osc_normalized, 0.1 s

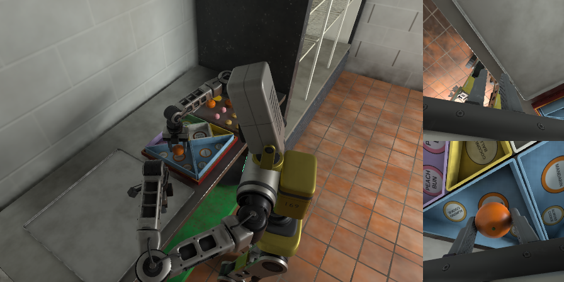R 453 -170 65, 0 0 -100, -97 -23 0, 54. L 369 170 132, 0 0 -100, 43 -91 0, 22. Base. Camera 23 664 1031, 22 -68 -70, -96 -29 -1

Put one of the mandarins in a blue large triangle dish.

[0.000, -0.001, -0.038, 0.000, 0.000, 0.000, 0.04, 0.000, 0.000, 0.000, 0.000, 0.000, 0.000, 0.61, 0.000, 0.000, 0.000]
